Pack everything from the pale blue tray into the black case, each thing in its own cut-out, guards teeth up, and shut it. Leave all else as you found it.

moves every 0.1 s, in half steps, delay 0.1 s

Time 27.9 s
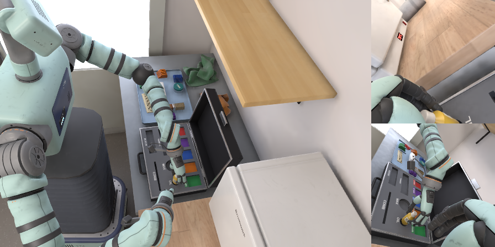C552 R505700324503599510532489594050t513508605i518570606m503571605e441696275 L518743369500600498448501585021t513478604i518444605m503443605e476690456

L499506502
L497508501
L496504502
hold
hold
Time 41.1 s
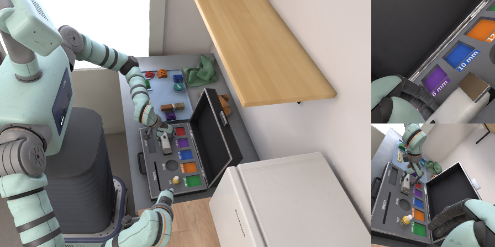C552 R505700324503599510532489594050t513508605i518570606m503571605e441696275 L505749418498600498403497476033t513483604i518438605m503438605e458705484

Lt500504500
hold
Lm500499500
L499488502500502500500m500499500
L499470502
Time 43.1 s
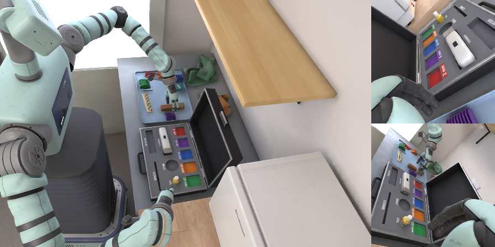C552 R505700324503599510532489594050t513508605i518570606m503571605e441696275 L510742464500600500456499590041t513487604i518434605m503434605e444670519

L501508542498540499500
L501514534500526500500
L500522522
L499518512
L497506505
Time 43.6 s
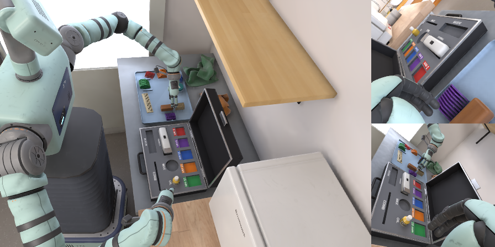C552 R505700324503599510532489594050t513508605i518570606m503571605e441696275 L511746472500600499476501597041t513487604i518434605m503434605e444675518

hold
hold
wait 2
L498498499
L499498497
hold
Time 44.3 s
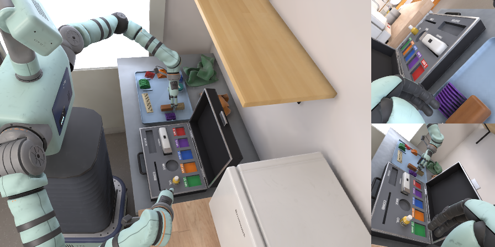C552 R505700324503599510532489594050t513508605i518570606m503571605e441696275 L510747472500600500475500597041t513487604i518434605m503434605e444675517

hold
hold
L497512501500502500500
L496526499
L496528499500502500500
L498524499
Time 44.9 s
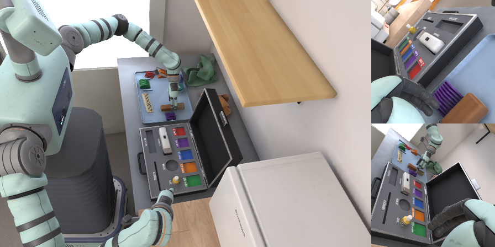C552 R505700324503599510532489594050t513508605i518570606m503571605e441696275 L510750472500600500476500597041t513487604i518434605m503434605e444677517

L498514499
hold
hold
L499496502
Lt500497500i500503500m500503500
Lt500495500i500505500m500505500
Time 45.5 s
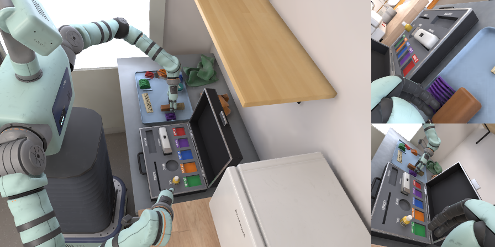C552 R505700324503599510532489594050t513508605i518570606m503571605e441696275 L510754472500600500477500597040t513487604i518434605m503434605e445680515

Lt500495500i500505500
Lt500495500i500505500m500505500
Lt500496500i500505500m500505500
Lt500496500i500505500m500505500
Lt500496500i500505500m500505500
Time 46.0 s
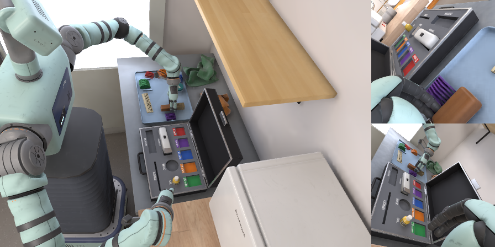C552 R505700324503599510532489594050t513508605i518570606m503571605e441696275 L510754472500600500477500597027t513481605i518442605m503441605e445680516

Lt500499500i500501500m500501500
Lt500494499i500503499m500501499
Lt501488497i500506498m500502499
L498494499t501485496i500509497m500504498
L498478499
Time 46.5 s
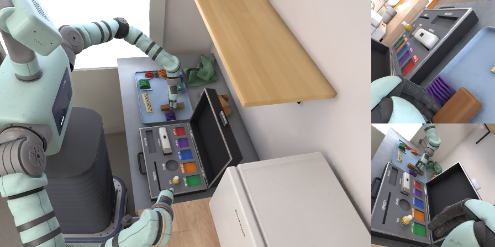C552 R505700324503599510532489594050t513508605i518570606m503571605e441696275 L510754472500600500477500597024t513479604i518443605m503442605e445680516

L495458497500496500500i500510497m500506498
L491438482500492500500
L486428467498486499500i499509498
L485444458500468500500
L484470456502452501500
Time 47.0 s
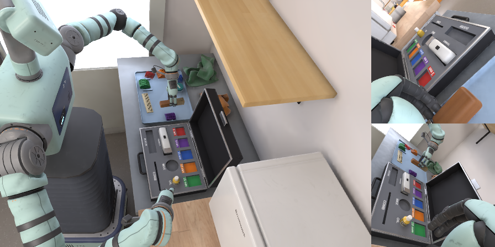C552 R505700324503599510532489594050t513508605i518570606m503571605e441696275 L508740466500600500463500593024t513480604i518444605m503443605e442670520

L480486448500446500500
L475492437497444501500
L472494428497444501500
L471496425500444500500
L474496424500442500500
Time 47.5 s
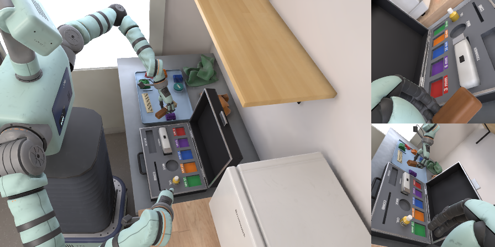C552 R505700324503599510532489594050t513508605i518570606m503571605e441696275 L502738450499600501425499566024t513480604i517444605m503443605e442667520

L475496423498438499500
L473498422498438499500
L473498422498438499500
L474498427501438498500e552578409
L476500436503440499500e544574402
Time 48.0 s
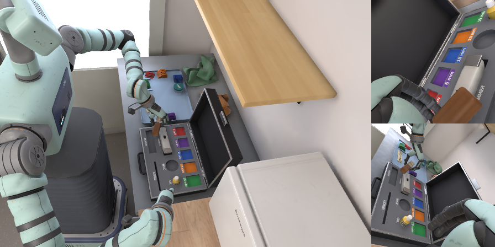C552 R505700324503599510532489594050t513508605i518570606m503571605e441696275 L495738426500600500400500507024t513479604i517444605m503443605e454693502

L478504444502450501500
L479510452500460500500
L486514464500476500500
L490520476
L492520487500498500500
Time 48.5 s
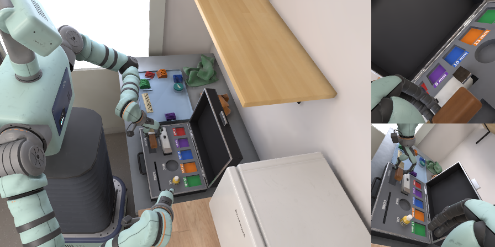C552 R505700324503599510532489594050t513508605i518570606m503571605e441696275 L491741415500600500403500477024t513479604i517444605m503443605e458706484

L495514497
L498510503
L498506503
hold
L499498502
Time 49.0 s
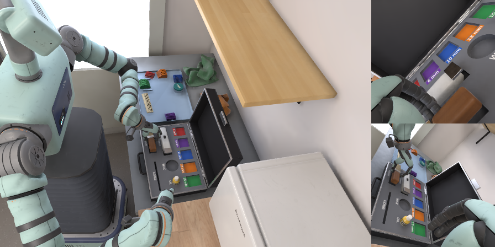C552 R505700324503599510532489594050t513508605i518570606m503571605e441696275 L490744414500600500403500477024t513479604i517444605m503443605e457708482

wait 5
L498498503
Lt500486497m501505499
hold
hold
hold
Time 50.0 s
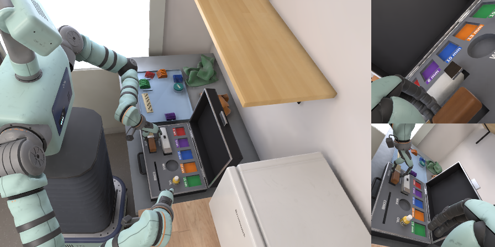C552 R505700324503599510532489594050t513508605i518570606m503571605e441696275 L490745414500600500403500477024t513480605i517444605m504443605e457708482

L496498502504502498500
L496502502506502494500
L496510502
L498514503e505494503
L499514502
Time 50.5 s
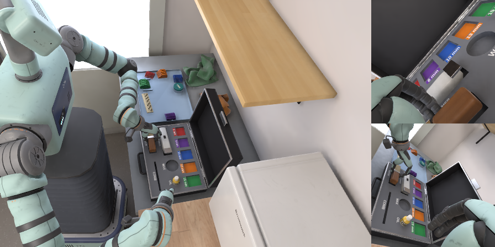C552 R505700324503599510532489594050t513508605i518570606m503571605e441696275 L490747414503600503403503478024t513479605i517444605m504443605e457708482

L499510502
L497504501
hold
hold
Lt501489497i500507498m500504498
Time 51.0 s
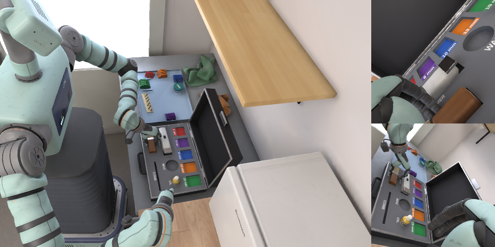C552 R505700324503599510532489594050t513508605i518570606m503571605e441696275 L490749414503600503403503478024t512479605i517444605m504443605e457708482

L499498502t500496499i500502499m500501499
Lt500501500i500499500m500499500
Lt500501500i500499500m500499500
Lt500502500i500498500m500498500
Lt500503500i500498500m500498500
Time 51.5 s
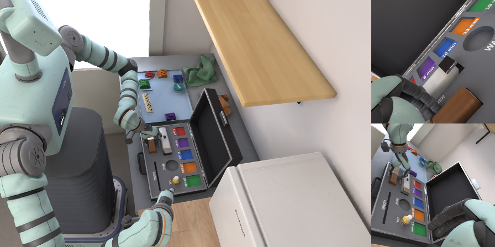C552 R505700324503599510532489594050t513508605i518570606m503571605e441696275 L490749414503600503403503478027t512481605i518442605m504441605e457708482

Lt500506500i500494500m500495500
Lt500510500i500491500m500492500
Lt500510500
Lt501509500
hold
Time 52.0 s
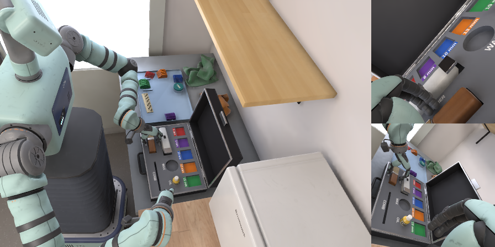C552 R505700324503599510532489594050t513508605i518570606m503571605e441696275 L490749414503600503403503478046t512491605i518433605m504433605e457708482

hold
L498494503t500501500
L499478504t500499500
L504460512t500497500
L517462543t500496500
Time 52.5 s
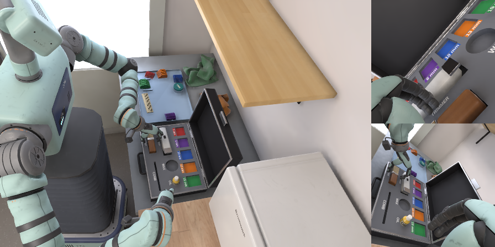C552 R505700324503599510532489594050t513508605i518570606m503571605e441696275 L491746415503600502403503478049t513493605i518432605m504432605e457707482

L532472575499498502500
L540484595499496502500e490442580
L544494600499496502500e481440579
L544498600499496502500e473444571
L544500600497496501500e469448564
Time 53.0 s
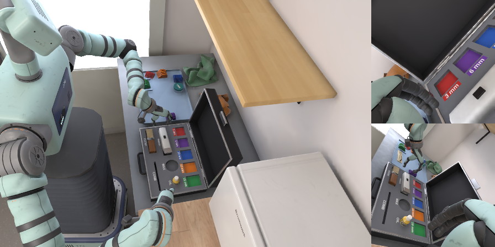C552 R505700324503599510532489594050t513508605i518570606m503571605e441696275 L502741440501600502403501475045t513490605i518432605m504432605e453692503

L541506593497496501500
L534516581500496500500
L522524553
L509528526
L502516508
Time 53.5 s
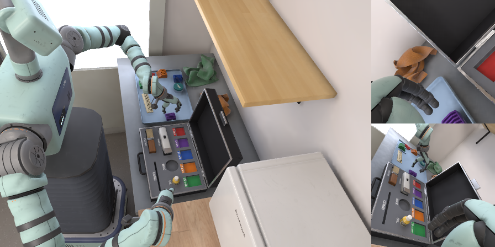C552 R505700324503599510532489594050t513508605i518570606m503571605e441696275 L510747458500600501404500472045t513490605i518432605m504432605e446687512

L499502502
L498498499
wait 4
L498496499
hold
L498498499
hold
hold
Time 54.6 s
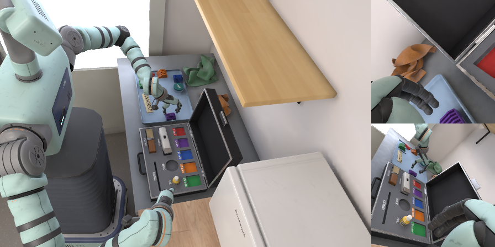C552 R505700324503599510532489594050t513508605i518570606m503571605e441696275 L510748457500600501404501472045t513490605i518432605m504432605e446687511

L497504501t500505500i500494500m500494500
L497512501t500507500i500493500m500492500
L497514501
L497516501i500497500
L497520501499500502500t500501500
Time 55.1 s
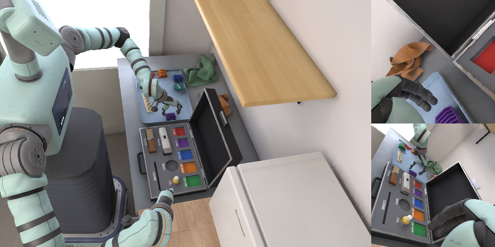C552 R505700324503599510532489594050t513508605i518570606m503571605e441696275 L510751457500600501404501472058t513496605i518426605m504425605e446689511

L499520502
L499512502
hold
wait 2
Lt500495500i500505500m500505500
hold
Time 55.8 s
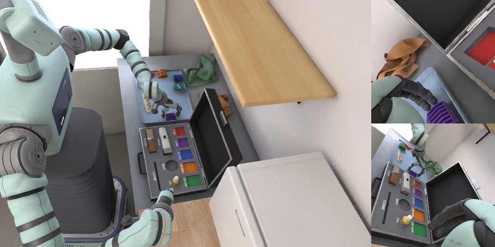C552 R505700324503599510532489594050t513508605i518570606m503571605e441696275 L510755458500600500404500472059t513496605i518425605m504425605e445691510

Lm500505500
Lt500496500i500505500m500505500
Lt500496500i500505500m500505500
Lt500496500i500505500m500505500
Lt500496500i500505500m500505500
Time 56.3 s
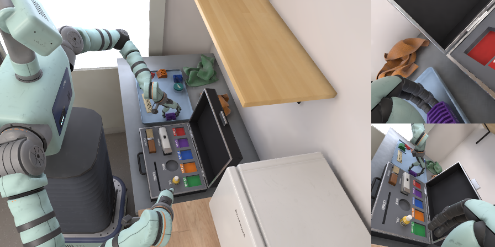C552 R505700324503599510532489594050t513508605i518570606m503571605e441696275 L510755458500600500404500472046t513490605i518432605m504432605e445691510

Lt499500500i500501500m499500500
Lt500495500i500502500m500501500
Lt500490499i500505499m500502499
Lt501488499i500506499m500503499
Li500507499m500504499
L497488501t501488498i500508499m500505499
